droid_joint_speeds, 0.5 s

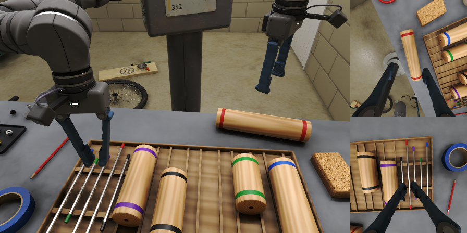R joints 74 56 -69 101 113 -115 94, 566 -341 114, 16 -5 -99, -24 -97 1, 13. L joints 94 34 -85 110 -124 117 -106, 466 107 172, -1 0 -100, 60 -80 0, 82. Camera 912 -232 475, -76 14 -63, 22 97 -5

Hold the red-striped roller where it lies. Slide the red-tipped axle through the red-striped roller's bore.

[-0.09, 0.01, -0.01, 0.05, -0.22, 0.13, 0.10, 0.90, -0.21, -0.02, 0.06, -0.07, -0.17, -0.01, 0.48, 0.34]
